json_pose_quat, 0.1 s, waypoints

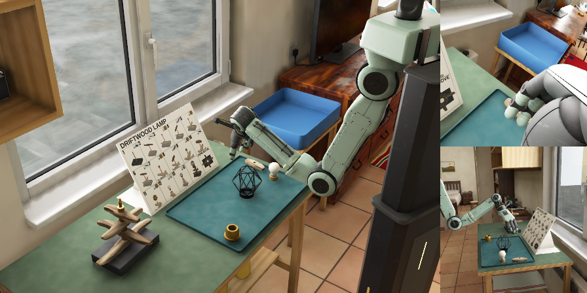R 582 146 171, 18 14 -97, 57 -82 -1, 47, tips 20 23 149, 31 89 150, 8 90 150, -13 48 79. Base. Camera -765 1050 1196, 72 -45 -53, -53 -85 0
{"arm": {"position": [0.582, 0.146, 0.171], "rotation": [0.038, -0.948, -0.296, -0.107], "gripper": 0.047, "thumb": [0.020, 0.023, 0.149], "index": [0.031, 0.089, 0.150], "middle": [0.008, 0.090, 0.150], "ring": [-0.013, 0.048, 0.079]}, "base": [0.000, 0.000, 0.000]}

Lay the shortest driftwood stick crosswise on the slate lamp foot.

{"arm": {"position": [0.594, 0.096, 0.152], "rotation": [0.026, -0.964, -0.247, -0.097], "thumb": [0.020, 0.022, 0.149]}}
